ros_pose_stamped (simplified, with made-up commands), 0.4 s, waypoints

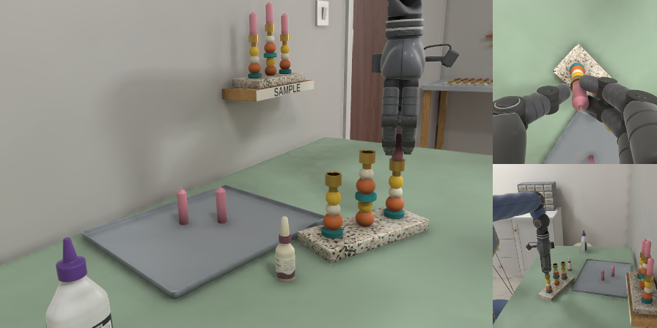R 525 -400 163, -1 0 -100, -6 100 0, 12, tips 0 -17 175, 15 14 176, -15 19 178. Base. Camera 461 391 343, 40 -87 -27, -91 -41 -4
pose: {position: {x: 0.5248, y: -0.4003, z: 0.1631}, orientation: {x: 0.029, y: -1.000, z: -0.002, w: 0.006}}
gripper: {position: 0.0117}
thumb: {thumb_x: 0.0000, thumb_y: -0.0172, thumb_z: 0.1751}
index: {index_x: 0.0152, index_y: 0.0144, index_z: 0.1760}
middle: {middle_x: -0.0152, middle_y: 0.0195, middle_z: 0.1776}
base: {forward: 0.0000, left: 0.0000, turn_left: 0.000}

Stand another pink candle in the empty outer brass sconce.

pose: {position: {x: 0.5431, y: -0.3922, z: 0.2231}, orientation: {x: 0.025, y: -1.000, z: 0.000, w: 0.003}}
gripper: {position: 0.0274}
thumb: {thumb_x: 0.0000, thumb_y: -0.0245, thumb_z: 0.1761}
index: {index_x: 0.0152, index_y: 0.0252, index_z: 0.1778}
middle: {middle_x: -0.0152, middle_y: 0.0245, middle_z: 0.1786}
